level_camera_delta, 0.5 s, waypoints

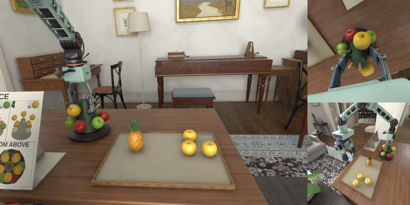R -325 281 796, 0 100 4, -96 -1 27, 76. Base. Camera 417, -2 33 94, 100 5 0

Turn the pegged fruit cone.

R500500500500500500497 B500500500
